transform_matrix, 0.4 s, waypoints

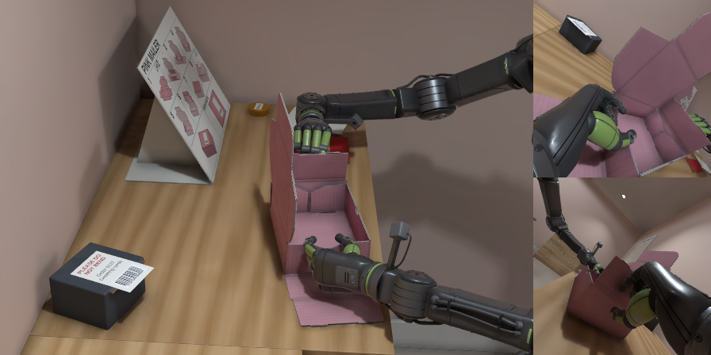R 523 -146 85, 13 78 -61, -2 62 79, 18, tips 15 23 124, 15 69 125, 6 43 75, -10 40 66, -21 39 59. L 538 88 65, 5 -98 -17, -100 -6 2, 20, tips 19 -21 124, 18 -69 125, 6 -43 73, -10 -41 65, -21 -39 59. Base. Camera 747 1318 872, -7 -87 -48, -100 7 3
right matrix: -0.991 -0.018 0.129 0.523 0.091 0.615 0.783 -0.146 -0.094 0.788 -0.608 0.085; gripper: 0.018; thumb: 0.015 0.023 0.124; index: 0.015 0.069 0.125; middle: 0.006 0.043 0.075; ring: -0.010 0.040 0.066; little: -0.021 0.039 0.059
left matrix: 0.027 -0.998 0.055 0.538 -0.171 -0.059 -0.984 0.088 0.985 0.018 -0.172 0.065; gripper: 0.020; thumb: 0.019 -0.021 0.124; index: 0.018 -0.069 0.125; middle: 0.006 -0.043 0.073; ring: -0.010 -0.041 0.065; little: -0.021 -0.039 0.059
base: 0.000 0.000 0.000

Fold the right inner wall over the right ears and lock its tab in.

right matrix: -0.991 -0.020 0.134 0.522 0.085 0.678 0.730 -0.118 -0.106 0.735 -0.670 0.083; gripper: 0.019; index: 0.015 0.072 0.125; middle: 0.006 0.044 0.074; ring: -0.010 0.040 0.067; little: -0.021 0.039 0.060
left matrix: 0.049 -0.998 0.049 0.537 -0.174 -0.056 -0.983 0.087 0.984 0.039 -0.177 0.053; gripper: 0.027; thumb: 0.015 -0.018 0.124; index: 0.016 -0.075 0.126
